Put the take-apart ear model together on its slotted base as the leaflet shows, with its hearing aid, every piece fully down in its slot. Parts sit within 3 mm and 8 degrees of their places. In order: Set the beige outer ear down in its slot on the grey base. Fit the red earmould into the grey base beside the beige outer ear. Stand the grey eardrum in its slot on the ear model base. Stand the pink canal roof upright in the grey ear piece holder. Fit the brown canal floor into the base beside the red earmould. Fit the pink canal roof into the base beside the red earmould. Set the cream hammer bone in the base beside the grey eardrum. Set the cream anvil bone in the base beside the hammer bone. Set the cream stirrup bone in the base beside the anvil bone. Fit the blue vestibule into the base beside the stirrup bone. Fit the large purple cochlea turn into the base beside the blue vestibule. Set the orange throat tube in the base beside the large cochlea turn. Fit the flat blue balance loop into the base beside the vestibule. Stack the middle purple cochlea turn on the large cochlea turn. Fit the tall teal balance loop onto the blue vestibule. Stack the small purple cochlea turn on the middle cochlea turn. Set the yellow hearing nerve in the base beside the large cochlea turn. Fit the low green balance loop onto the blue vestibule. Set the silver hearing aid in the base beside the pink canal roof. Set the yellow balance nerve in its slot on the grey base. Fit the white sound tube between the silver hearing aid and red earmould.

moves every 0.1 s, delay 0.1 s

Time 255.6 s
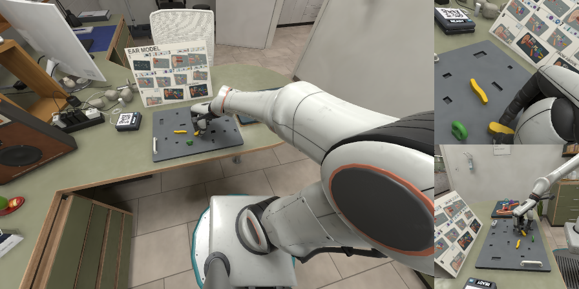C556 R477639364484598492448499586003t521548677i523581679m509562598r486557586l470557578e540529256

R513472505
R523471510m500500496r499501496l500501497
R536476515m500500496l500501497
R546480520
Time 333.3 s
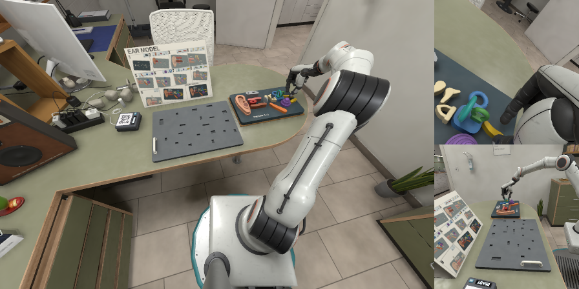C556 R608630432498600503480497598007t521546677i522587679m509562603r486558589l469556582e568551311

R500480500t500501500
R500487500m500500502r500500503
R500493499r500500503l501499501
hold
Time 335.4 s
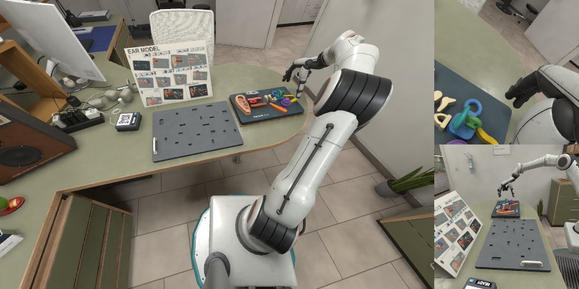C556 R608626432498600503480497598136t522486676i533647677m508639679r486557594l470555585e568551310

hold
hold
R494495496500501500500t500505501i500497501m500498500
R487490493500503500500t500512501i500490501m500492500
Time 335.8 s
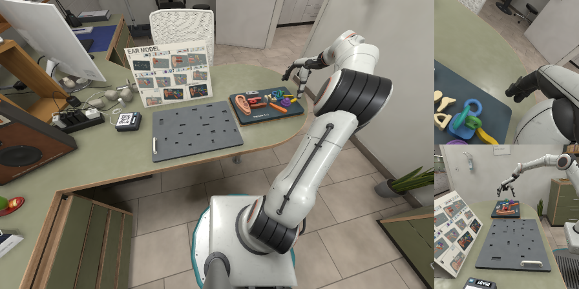C556 R607625432498600503481497598136t521486675i533648677m509649678r486557594l470555585e567550310

R477486489500505499500t500516501i500485501m500487500
R468487484500507499500t500513500i500488500m500487500
R458490480500510499500t500513500i500489500m500488500
R454495477499511500500t500514500i500488500m500488500
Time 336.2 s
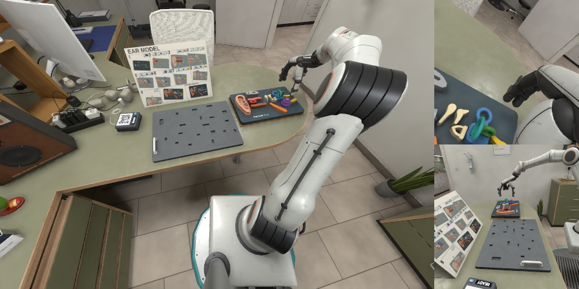C556 R594621426499600503492497600107t522504676i533631678m509633678r486557594l470555585e557540299

R452498476499511500500t500516500i500488500m500488500
R452499476499511500500t500513500i500489500m500488500
R452499477499511500500t500510500i500488500m500488500
R452499477499511499500t500509500i500488500m500488500
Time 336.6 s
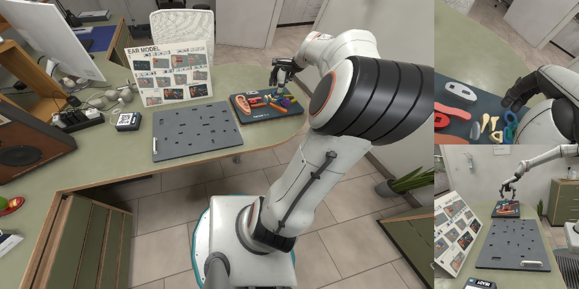C556 R571620415499600503512497599071t522522676i533613678m509616678r486557594l470555585e546533284

R452499476499511500500t500508500i500488500m500488500
R453498477499511500500t500508500i500488500m500488500
R453499477499511500500t500508500i500488500m500488500
R452499477499511500500t500509500i500488500m500488500
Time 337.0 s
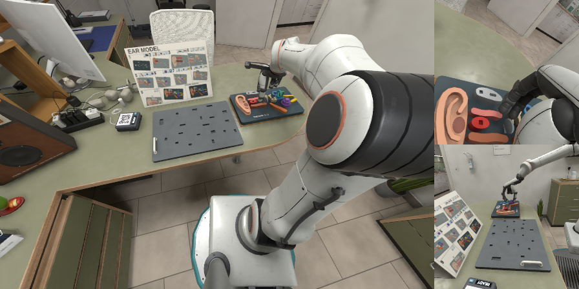C556 R553620406500600503527497596049t522531677i533600678m509602678r486557594l470555585e540530271

R452500477498511500500t500509500i500487500m500488500
R453499477498511500500t500510500i500494500m500488500
R453499477499512501500t500510500i500494500m500495500
R453500477499512501500t500501500i500499500m500499500
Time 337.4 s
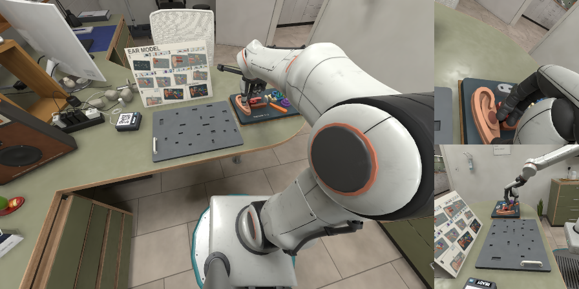C556 R529620395501600503546497589023t522544677i533588678m509588678r486557594l470555585e538529263

R453500477498511501500t500501499i500495499m500498499r500500499l500500499
R452500477497511501500t500501500i500499500m500498500r499500500l500501500
R452500477498512501500i500498500m500499500
R453500477498512500500t500506499i500498499m500499499r500500498l500501498
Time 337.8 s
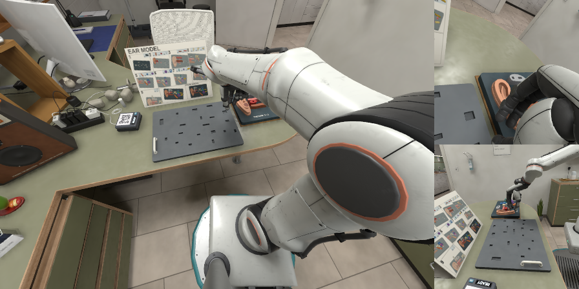C556 R511620387501600503559497581021t522544676i533586678m509587678r486557594l470556584e537529264

R453500477498511500500t500501500i500501500m500499500r500500501l501500500
R453500478497511501500t500502500i500500499m500499500r500499500
R452501477497512502500t500505499i500498500m500498500r500500498l501500499
R453501477498512501500t501510497i499495498m500496498r500500496l501500496
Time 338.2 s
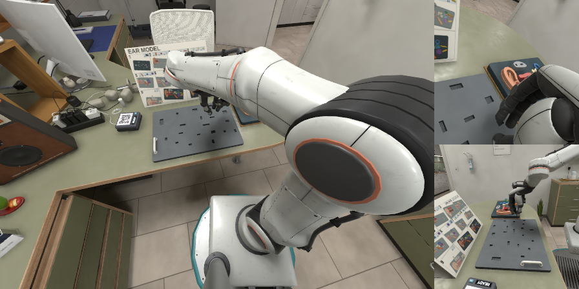C556 R488620376501600502574498568014t522549676i533584677m509585677r486557592l470556583e531530270

R452500477498511501500t499500500i500502500m500500501r500500501l500500501
R452500477497511501500t499495502i500504501m500502501
R452500477497512501500
R452501477498512501500
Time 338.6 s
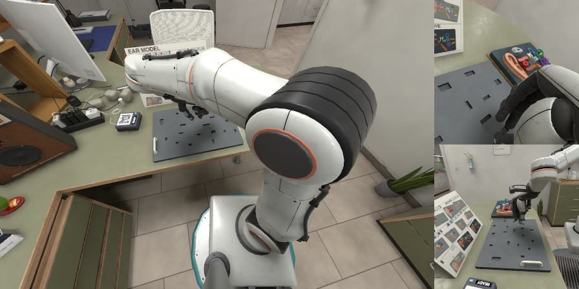C556 R468615363502600502584498553018t521547677i533587678m509586678r486557594l470556585e520528273

R452501477498512501500
R453501477498511501500
R452504476498511502500
R452508476498512502500
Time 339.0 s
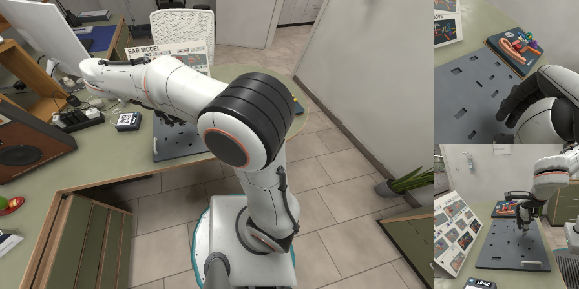C556 R450615355502600501592498540019t521546677i533587678m509586678r486557594l470556585e506533279

R453516477498512501500
R456522478498511501500
R465525482498508502500
R474524486498506502500
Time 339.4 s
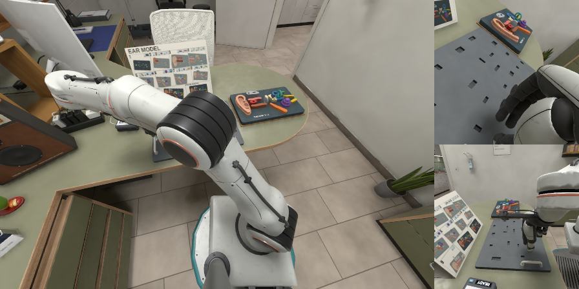C556 R431623346502600501597498525019t521546677i533587678m509586678r486557594l470556585e490544283

R485519492498504502500
R493513496
R498506499
hold
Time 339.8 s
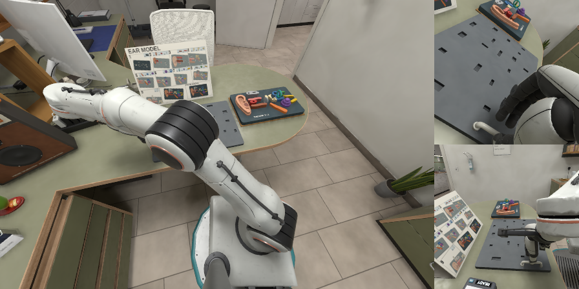C556 R427630344501600499598499522019t521546677i533587678m509586678r486557594l470556585e486547284

hold
hold
hold
R501500500
R502500500
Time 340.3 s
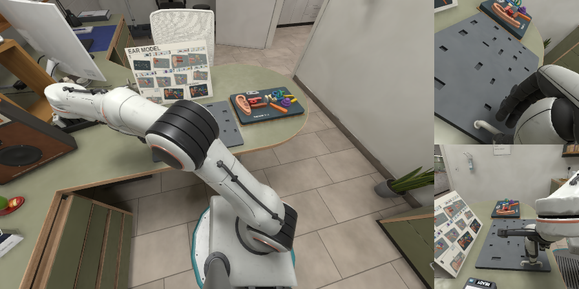C556 R427630344500600499598500522019t521546677i533587678m509586678r486557594l470556585e486547284

hold
hold
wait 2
R501501499
R501506498501500500500
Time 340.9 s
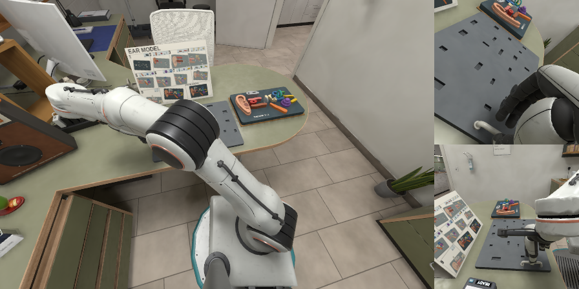C556 R427630344500600499598500522019t521546677i533587678m509586678r486557594l470556585e486547284

R501510496
R501511496
R501508499t500505500i500498500m500497500
R501505500t500507500i500495500m500495500
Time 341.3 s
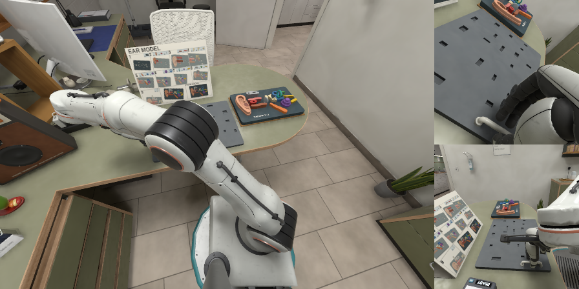C556 R427635343500600500598500522015t521549677i533586678m509585678r486557594l470556585e486547284

R501502500t500507500
Rt500506500i500495500m500495500
Rt500501500i500495500m500499500
Rt500502499i500499500
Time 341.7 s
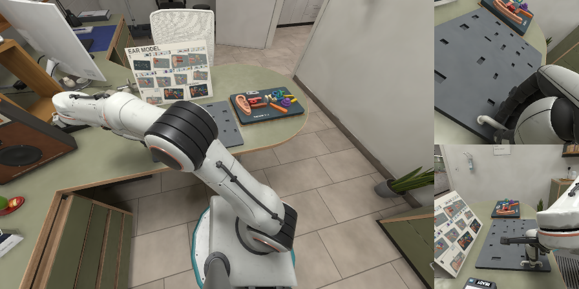C556 R427635343500600500598500522007t521552678i534581679m509581678r486557594l470556585e486547284

Rt501507498i500499499m500498499r500500498l500500499
Rt501511496i499498498m500496498r500500496l501500496
Rt501512496i499496498m499495497r500500496
Rt501510497r500500496l501501496
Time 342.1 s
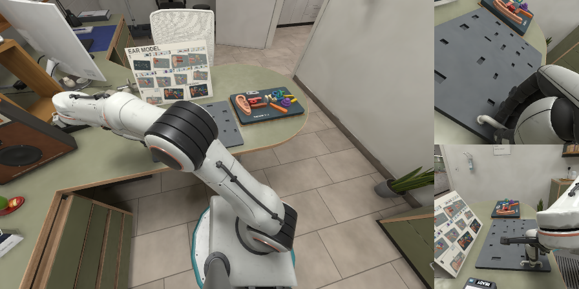C556 R427635343500600500598500522006t521555676i533582678m509581678r486557590l470556581e486547284

R501495499i499494498r500500496l501501496
R502489500m500495498r500500496
R502481501r500501496l500501497
R504477502r500501496l500501497
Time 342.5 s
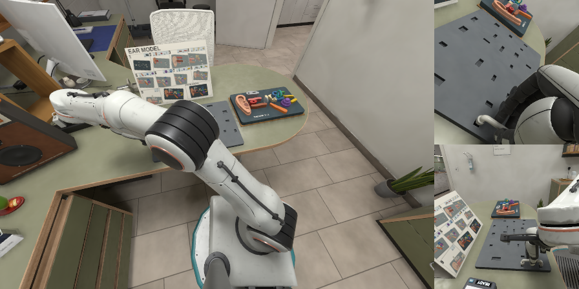C556 R428631343500600500598500522005t521554677i533581678m509581677r486557586l470557577e487546284

R512475507
R522477513r500501496l500501497
R534482521
R542488526
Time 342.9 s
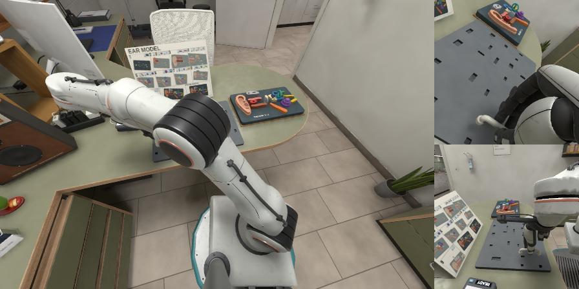C556 R436622349500600500598500522005t521554677i533581678m509581677r486558581l469559574e494542284

R546494529r499502499l500501499
R547497530
R548499531
R548499531r500502499
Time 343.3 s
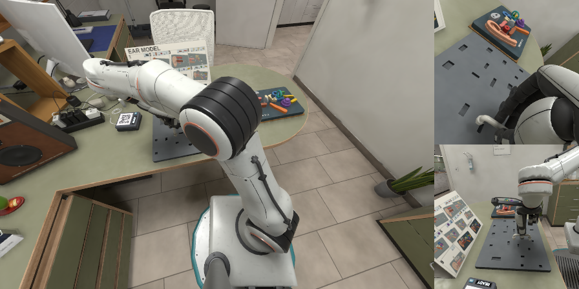C556 R459620363499600499598501522005t521554677i533581678m509581677r486560580l469560573e504536285

R548499530
R548499530
R548500530
R548500530
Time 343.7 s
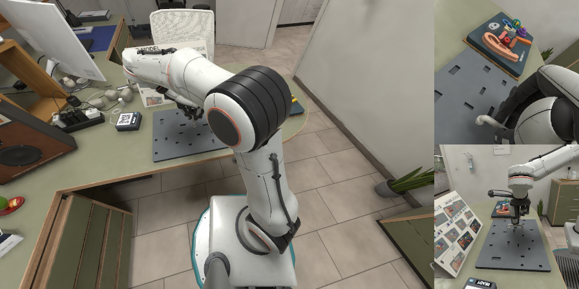C556 R477620375499600499598501522005t521554677i533581678m509581677r486561580l469560573e513533286

R548499531
R548499531
R548500530
R548500530
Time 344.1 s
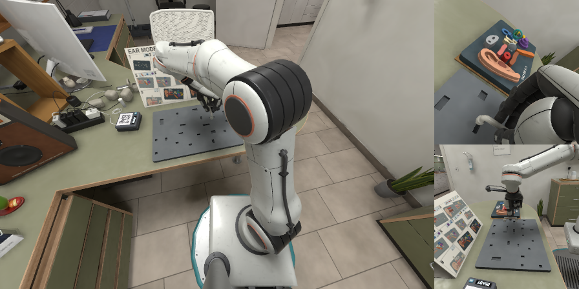C556 R497621388499600499598501522005t521554677i533581678m509581677r486561580l469560573e519533289

R548499531
R548499531500501499500
R549499531
R548499531
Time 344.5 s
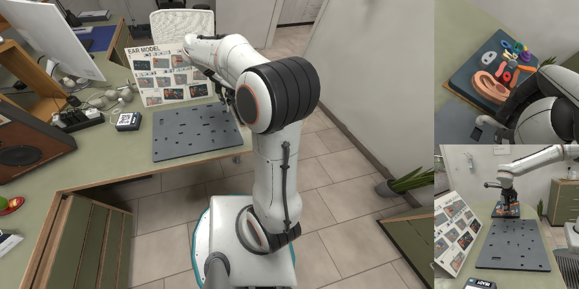C556 R517625404499600498598501522005t521554677i533581678m509581677r486561580l469560573e524539298

R548499531
R547499531
R546500530
R544500528
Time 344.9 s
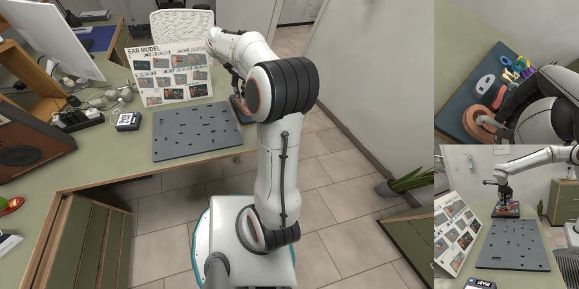C556 R540626419499600498598501522005t521554677i533581678m509581677r486561580l469560573e528543306

R536499523
R527499517
R515501510
R506502504
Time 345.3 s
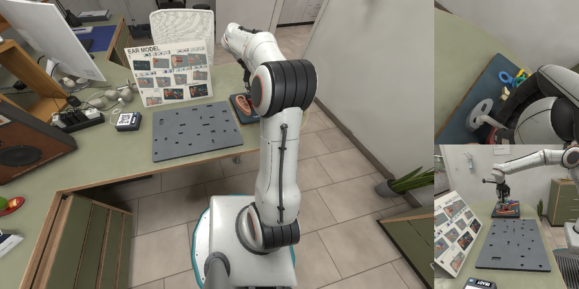C556 R550626425499600498598501522005t521554677i533581678m509581677r486561580l469560573e532546312

hold
R501500500
hold
hold
R500500499
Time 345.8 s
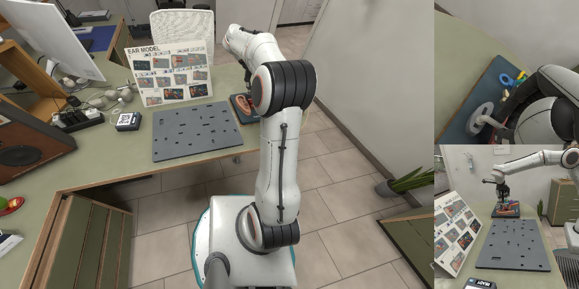C556 R550626425500600499598500522005t521554677i533581678m509581677r486561580l469560573e532546312

R499502498501499500500
R499503497501497501500
R500503497
R501504499
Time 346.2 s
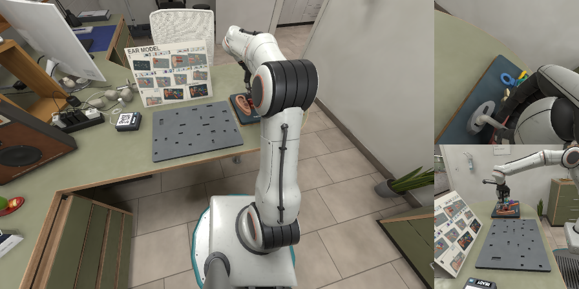C556 R550628425499600499597501524005t521554677i533581678m509581677r486561580l469560573e532545310

R500504499
R500504499
R500504499
R501504499
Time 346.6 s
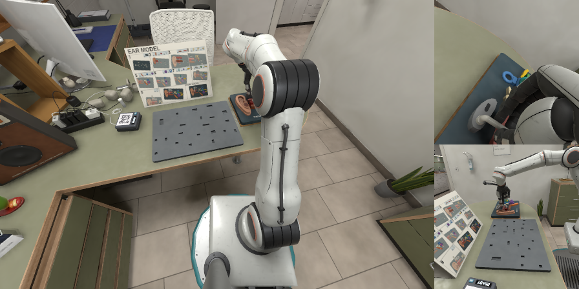C556 R550630425499600500597501524005t521554677i533581678m509581677r486561580l469560573e532545311

R501502499
hold
R500501499
hold
Rt500507498i500496499m500497499
R501500499t500502500i500499500m500499500
Rt500499500i500501500m500501500
R500500499t500499500m500501500
Rt500498500i500502500m500502500
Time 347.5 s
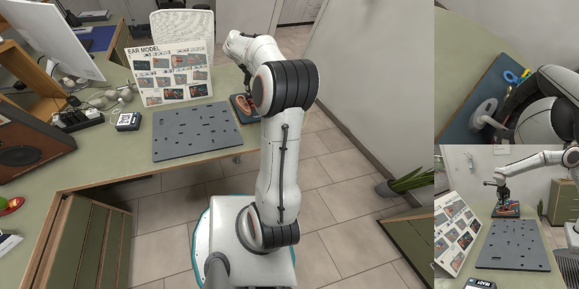C556 R550631425499600500597501524008t521553677i534582678m509582678r486561580l469560573e532545311

R500499499t500498500i500503500m500503500
Rt500497500i500503500m500503500
Rt500496500m500501500r500499502l500499502
Ri500500501r500496505l501497504
